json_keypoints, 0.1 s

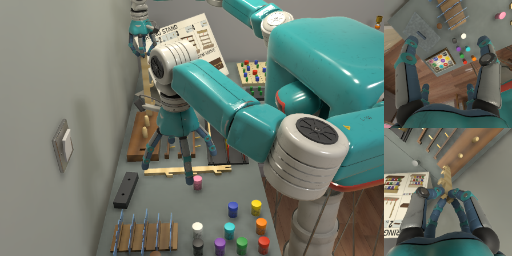R 418 -589 292, 0 0 -100, 96 -27 0, 23, tips 0 -19 123, 9 0 123, 0 18 124, -13 0 123. L 457 119 328, 0 0 -100, 1 -100 0, 126, tips 0 73 123, 73 0 123, 0 -73 123, -73 0 123. Base. Camera 593 751 812, -21 -82 -54, -96 27 -3
{"right": {"points": [417.9, -589.1, 411.9, 397.8, -583.1, 291.8, 439.1, -594.7, 292.0], "thumb": [0.0, -18.5, 123.3], "index": [9.2, 0.0, 123.0], "middle": [0.0, 17.8, 124.0], "ring": [-13.0, 0.0, 123.4]}, "left": {"points": [457.0, 119.2, 448.2, 457.8, 46.2, 328.1, 455.7, 192.3, 328.2], "thumb": [0.0, 72.7, 123.1], "index": [72.8, 0.0, 123.1], "middle": [0.0, -72.8, 123.1], "ring": [-72.8, 0.0, 123.1]}, "base": [0.0, 0.0, 0.000]}

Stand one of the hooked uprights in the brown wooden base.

{"right": {"points": [419.0, -583.7, 437.4, 393.0, -577.8, 317.1, 447.4, -591.2, 317.7], "thumb": [0.0, -26.5, 122.7], "index": [23.6, 0.0, 122.4], "middle": [0.0, 25.9, 123.4], "ring": [-24.9, 0.0, 122.8]}, "left": {"points": [456.6, 120.0, 448.3, 457.5, 47.0, 328.3, 455.4, 193.0, 328.3]}}
